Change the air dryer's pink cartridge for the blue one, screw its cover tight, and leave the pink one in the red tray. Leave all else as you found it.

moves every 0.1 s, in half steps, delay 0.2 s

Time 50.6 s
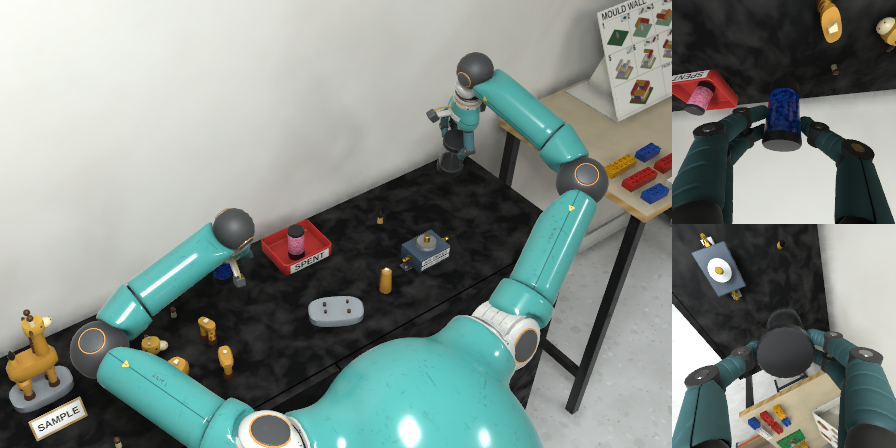C542 R567760606498596529468472590046t500468645i512532647m488532647e615732538 L446783538479583552407500463031t500524645i512476647m488477646e407757458

hold
hold
L543500518500512500500
L584500535500524500500
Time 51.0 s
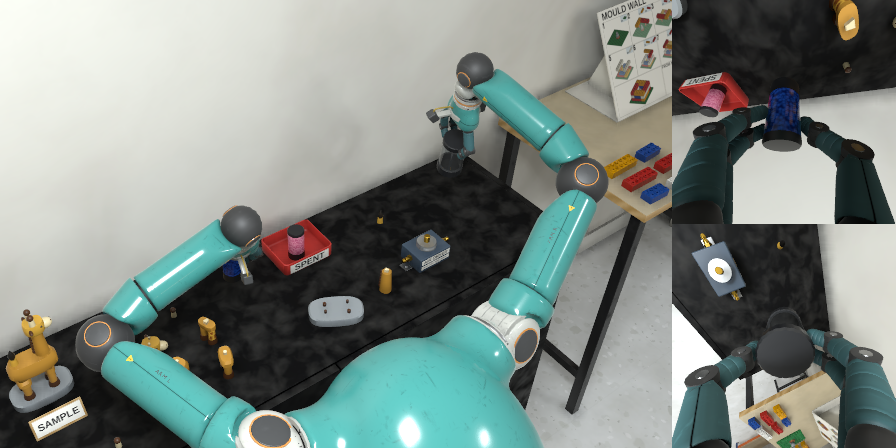C542 R567760606498596529468472590046t500468645i512532647m488532647e615733538 L448783539480583553406500466031t500524645i512476647m488477646e408756460

L603498542500528500500
L601498541500528500500
L601498541502530499500
L600500543502530499500
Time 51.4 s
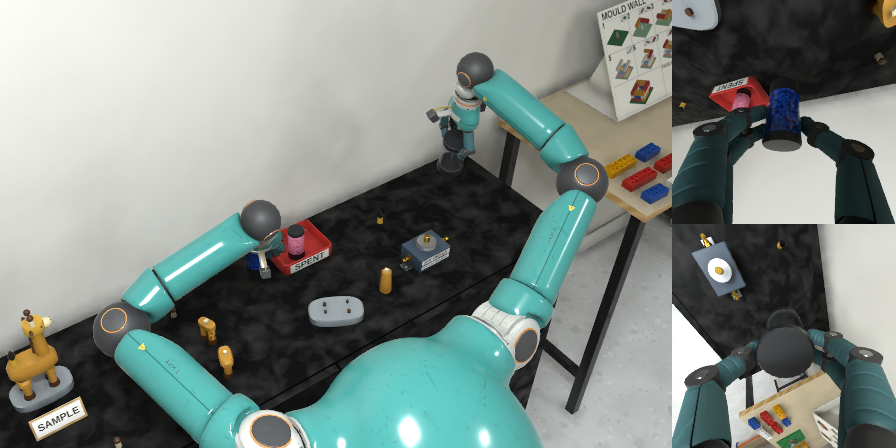C542 R567760606498596529468472590046t500468645i512532647m488532647e615732538 L463783545488583555402500479031t500524645i512476647m488477646e414757469

L598498543500528500500e559496549
L600498543500528500500e562494545
L601498541500530500500e565494542
L599500541501530498500
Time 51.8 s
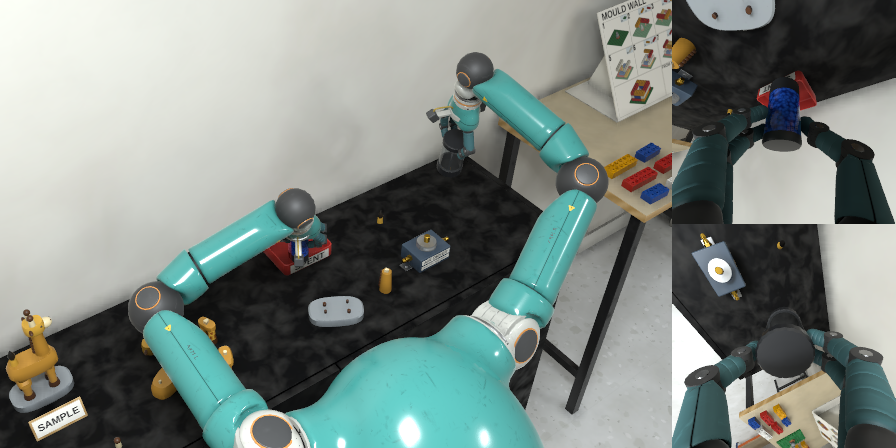C542 R567760606498596529468472590046t500468645i512532647m488532647e615732538 L485783555500583556400500501031t500524645i512476647m488477646e427757480

L599498541502528499500
L600498543502528499500
L600498543500530500500
L598498543500530500500
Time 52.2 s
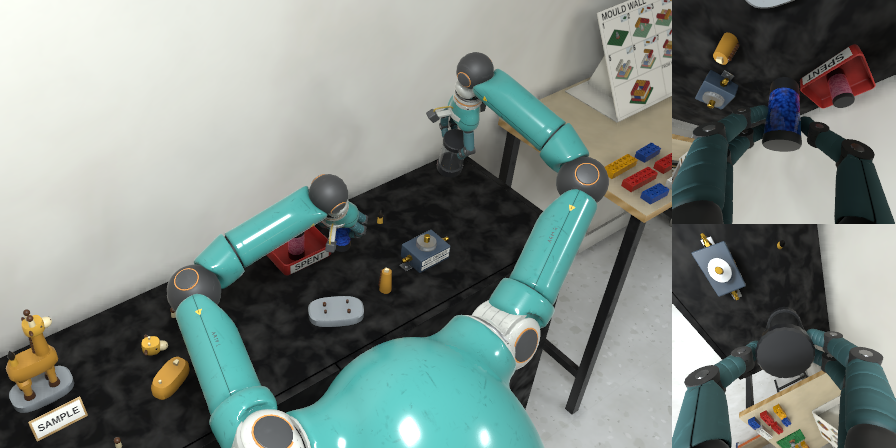C542 R567760606498596529468472590046t500468645i512532647m488532647e615732538 L507783564513583555403500522031t500524645i512476647m488477646e442756489

L601498541501528498500
L598498543502528499500
L591498539502526499500
L582496536502524501500
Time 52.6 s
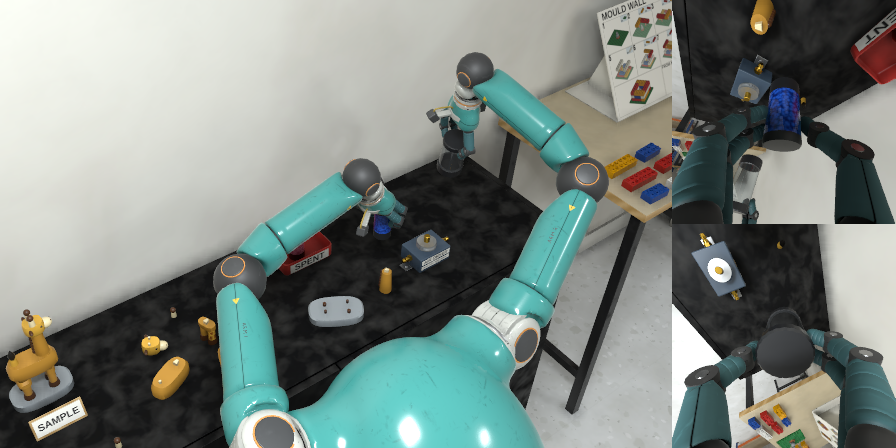C542 R567760606498596529468472590046t500468645i512532647m488532647e615732538 L529782574524583550410500543031t500524645i512476647m488477646e462755496

L570506531502520501500
L557524526502516499500
L539534518501510498500
L516532510500504500500
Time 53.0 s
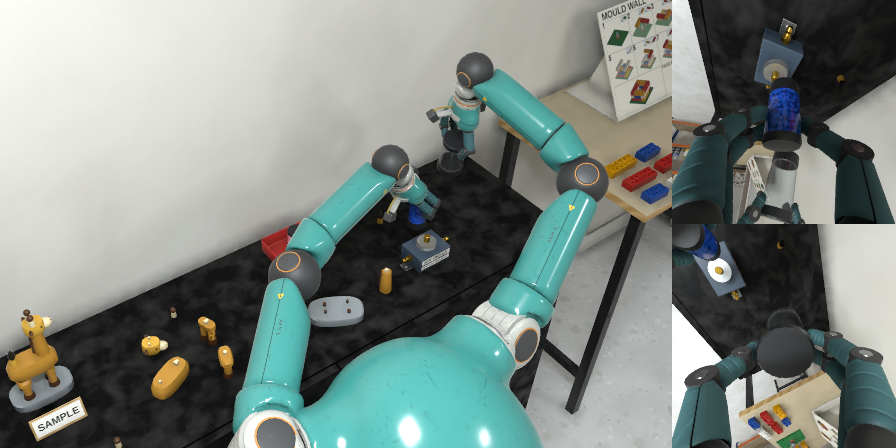C542 R567760606498596529468472590046t500468645i512532647m488532647e615732538 L547783581533583545419500559031t500524645i512476647m488477646e486754496

L503522503
L498512501
hold
hold
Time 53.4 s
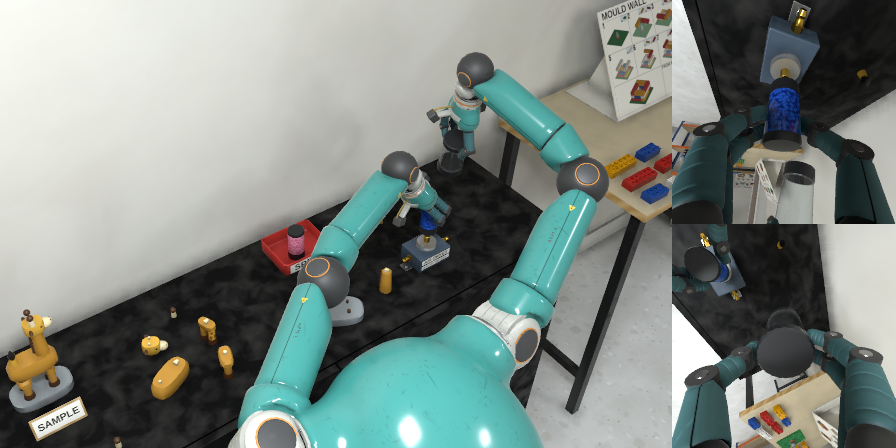C542 R567760606498596529468472590046t500468645i512532647m488532647e615732538 L553790583535583544422500563031t500524645i512476647m488477646e496756494

hold
L501514498495500503500
L499520498493500504500
L501524496493500504500e555494481
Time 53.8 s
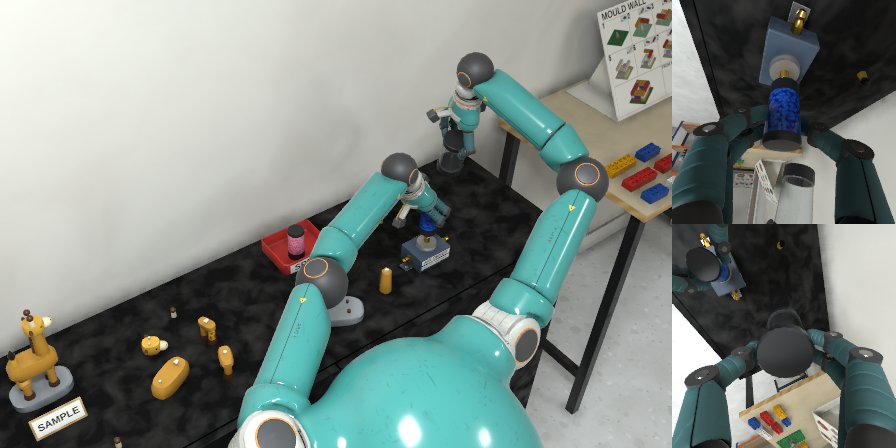C542 R567760606498596529468472590046t500468645i512532647m488532647e615732538 L552790584535583544422500563031t500524645i512476647m488477646e495756494

Re499506504 L498518499e546496483
L499516502500500500500e516506494
L499514504e488510505
L499512502e491506504
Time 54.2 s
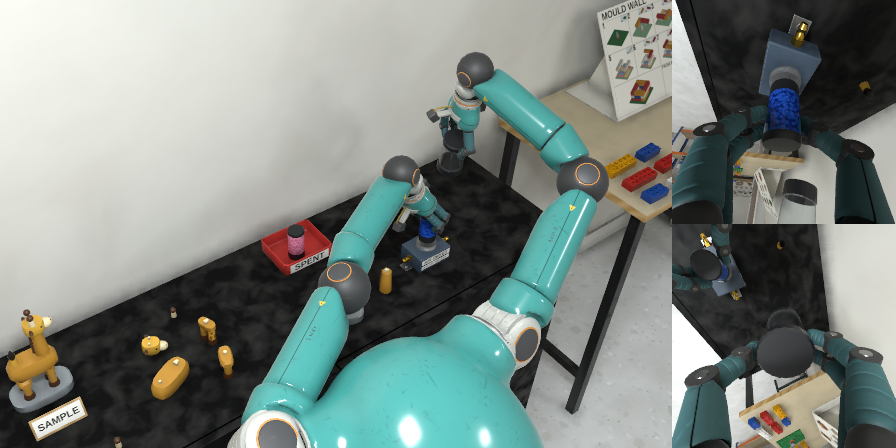C542 R567760606498596529468472590046t500468645i512532647m488532647e615732538 L552795583533585540422501563031t500524645i512476647m488477646e505755491

L499510502e504504499
R500500500 L499506502e507504498
Lt500489497m500509497e502502499
hold
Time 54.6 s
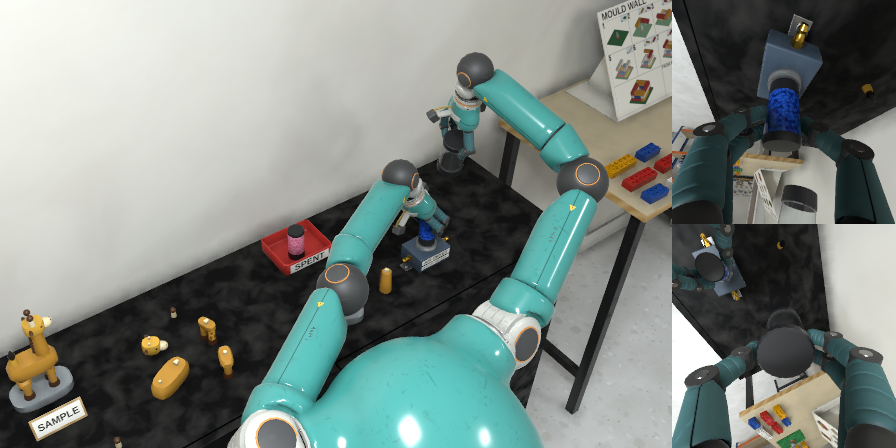C542 R567760606498596529468472590046t500468645i512532647m488532647e615733539 L552797584534585540422501563030t500524645i512475647m488477646e504757491

hold
Lt500492498i500508498m500507498
Lt500497500i500503500m500502500
L499502502t500501500i500499500m500499500e505500495
R499500498 L500500500t500502500i500498500m500498500
R491500485496494499500 L498494499t500504500i500497500m500497500
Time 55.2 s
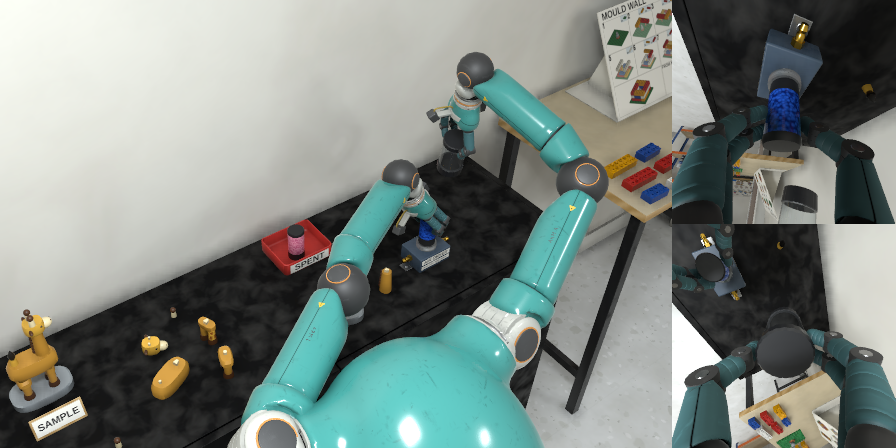C542 R567760606498596529468472590046t500468645i512532647m488532647e615733539 L552797584534585540422501563031t500524645i512475647m488477646e505757491

R484498473490488497500 L497482497t500504500i500496500m500496500e484492506
R480496468488484497500 L494468492t500510500i500491500m500491500e444492516
R480498468488484497500 L488462484i500493500
R482500468486484496500 L483462479
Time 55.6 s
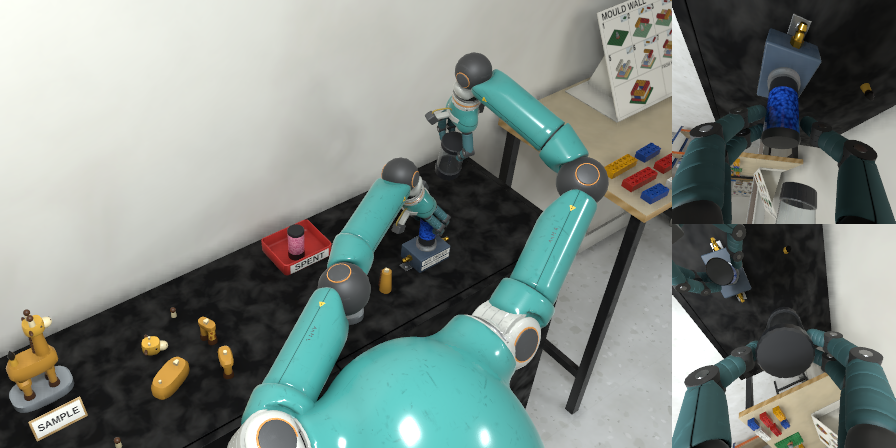C542 R566760603498597526464475590046t500468645i512532647m488532647e615732538 L552795584534585540422501563038t500528646i512472647m488473647e504756492

R482498466486484496500 L478462474
R481498464488482497500 L471470461
R479498463488482497500 L467478454501500498500
R477498461485482496500 L460482446502500499500
